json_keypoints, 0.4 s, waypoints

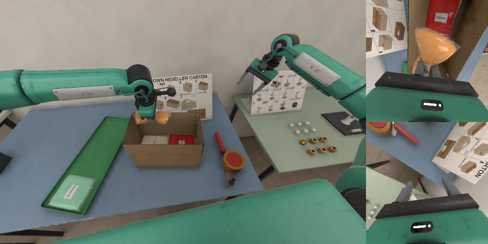R 621 -438 314, 18 25 -95, 69 66 30, 80. L 546 28 274, 20 -4 -98, -96 20 -20, 15. Base. Head -11 49. Camera 132 -17 698, 64 -13 -75, -20 -98 0
{"right": {"points": [599.4, -468.0, 428.3, 586.3, -471.0, 299.1, 655.5, -405.6, 329.1]}, "left": {"points": [522.7, 33.5, 391.9, 529.6, 31.7, 270.8, 563.2, 24.6, 277.9]}, "base": [0.0, 0.0, 0.000], "head": [-0.200, 0.849]}

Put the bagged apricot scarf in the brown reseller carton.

{"right": {"points": [599.2, -468.2, 428.3, 586.1, -471.2, 299.0, 655.3, -405.8, 329.0]}, "left": {"points": [525.0, 54.1, 271.0, 535.2, 51.4, 150.6, 562.7, 45.6, 156.5]}, "base": [0.1, 0.0, 0.000]}
